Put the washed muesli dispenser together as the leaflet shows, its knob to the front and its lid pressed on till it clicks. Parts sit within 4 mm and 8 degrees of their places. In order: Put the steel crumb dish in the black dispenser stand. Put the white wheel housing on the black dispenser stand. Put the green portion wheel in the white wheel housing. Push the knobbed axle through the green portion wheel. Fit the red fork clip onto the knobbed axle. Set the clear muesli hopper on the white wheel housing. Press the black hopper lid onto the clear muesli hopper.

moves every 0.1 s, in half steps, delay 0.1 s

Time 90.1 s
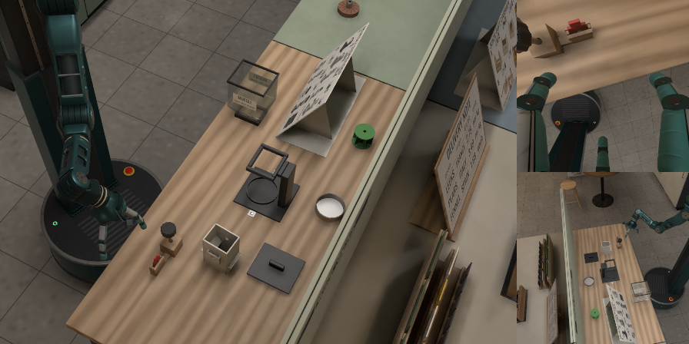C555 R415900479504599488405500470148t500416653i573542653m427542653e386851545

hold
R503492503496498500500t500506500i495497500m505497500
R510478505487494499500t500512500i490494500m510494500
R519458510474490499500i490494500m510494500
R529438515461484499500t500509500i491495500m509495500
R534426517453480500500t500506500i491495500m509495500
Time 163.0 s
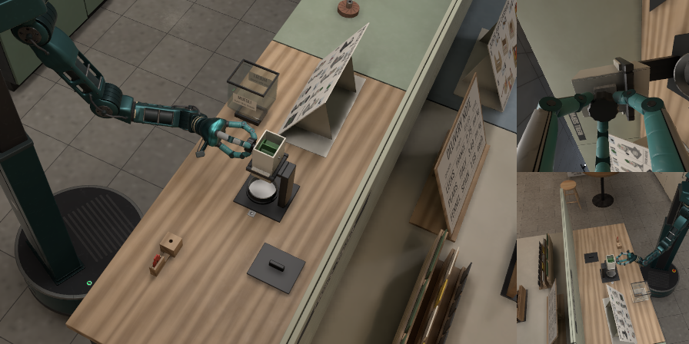C555 R510875543591502458526577558036t500475651i522513652m475515651e399871579

Rt500513494i476488486m523486487
Rt500481499i511506499m488507499
Rt500482499i510506498
Rt500482498i510506498m488507499
Rt500492500i514508499m490506500
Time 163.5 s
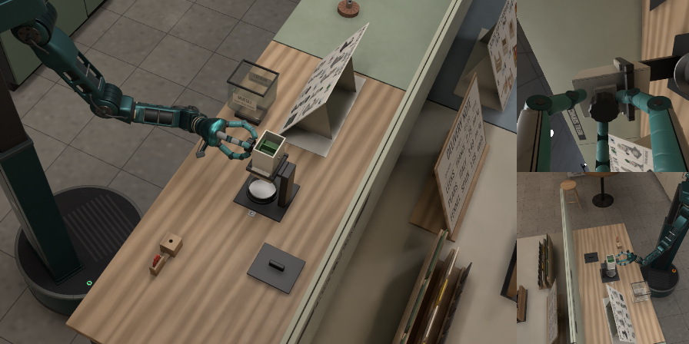C555 R511875543591501458526577558061t500458650i530518650m465520650e399870579

Rt500502502i506503502m499501502
Rt500505503i501501503m503498502
hold
hold
Ri498499500
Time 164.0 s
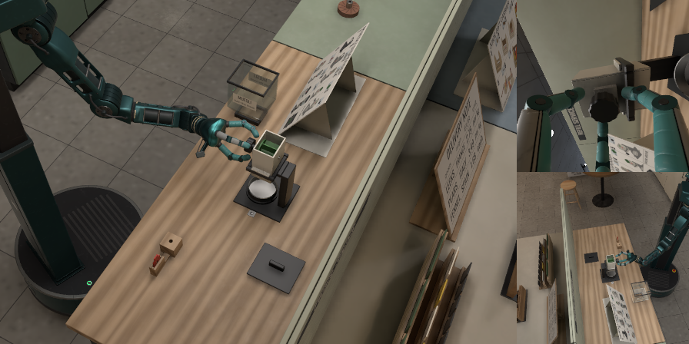C555 R511875543591502458526577558062t500461653i534520652m466520652e399870579

hold
hold
R485500507t500494500i505503500m495503500
R468500515t500488500i510506500m490506500
R452498516502502502500t500484500i514508500m486508500
R440494508505502503500t500482500i516509500m484509500
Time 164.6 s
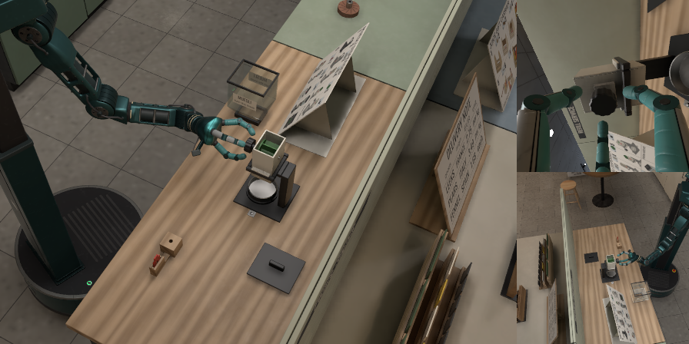C555 R506876545591502458525577559075t500453653i540523652m460523652e395872580

R434490479510502508500t500484500i515508500m485508500
R434490448515504515500
R438498429518506517500
R441512420518506519500
R443524420518506519500
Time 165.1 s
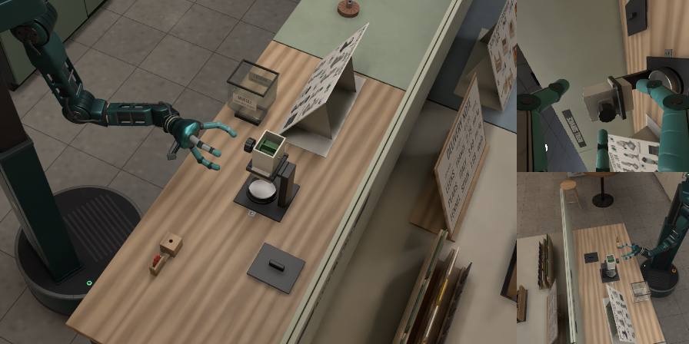C555 R487876532587521456517571569113t500435653i556532653m444532652e374878578

R443532422518506517500
R441536422518506517500
R441534422520506518500
R443534422520506518500
R445536422518506519500
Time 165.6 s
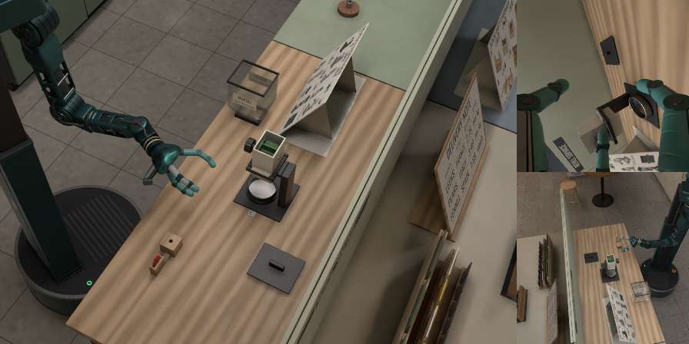C555 R471885510580543458510559580113t500435653i556533652m444533652e368879577

R445538424518506519500
R445536424518506519500
R443536422518504519500
R443536422518504519500
R445536422518506519500
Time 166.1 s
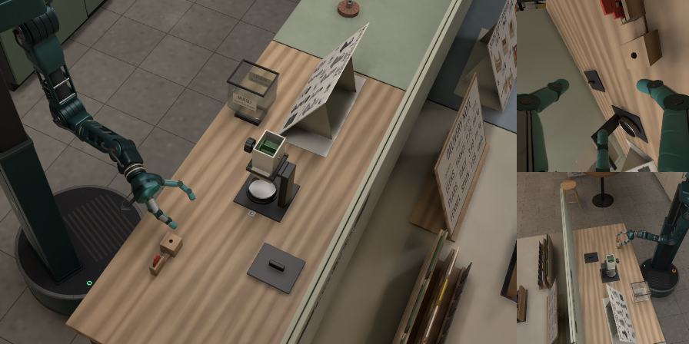C555 R455896488569562464505546589113t500435653i556533652m444533652e370878571

R445536424519506521500
R446534427518506519500
R451530433516504517500
R463524449511504514500
R475516466508502509500
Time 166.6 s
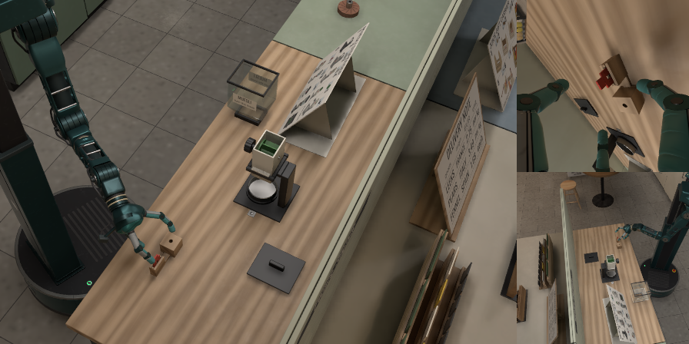C555 R442905470557577472502532595113t500435653i556533652m444533652e375875559

R487508484
R495502497500502502500
hold
hold
hold
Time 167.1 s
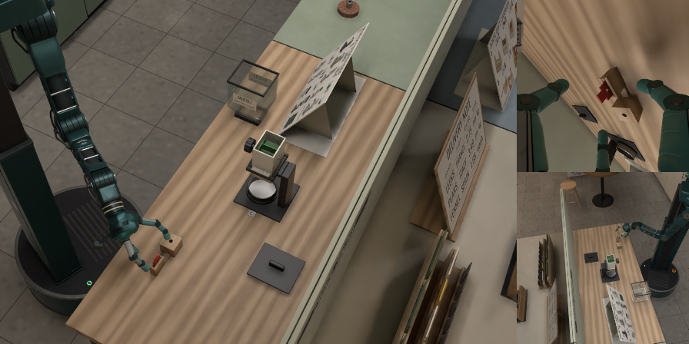C555 R440906468555579473503531595113t500435653i556533652m444533652e375875557

R504506499
R506514499500502500500
R507518496500504502500
R508518498500504502500
R508518498500504500500
